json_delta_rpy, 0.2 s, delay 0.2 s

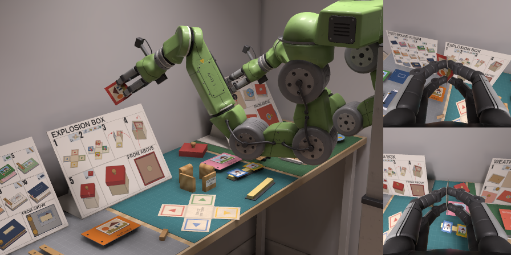R 564 -158 349, 82 8 -57, 10 -99 0, 0, tips 19 -6 146, 18 6 146, -18 6 146, -18 -6 146. L 588 339 439, 79 19 -58, 23 -97 -1, 0, tips 18 6 146, 18 -6 145, -18 -5 145, -18 6 146. Base. Camera -550 1413 833, 61 -73 -32, -77 -63 -1

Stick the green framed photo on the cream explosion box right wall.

{"right": {"position": {"x": 1.1, "y": -0.4, "z": -0.7}}, "left": {"position": {"x": 1.2, "y": -0.5, "z": -0.5}}, "base": {"forward": -0.3, "left": -0.2, "turn_left": 0.0}}
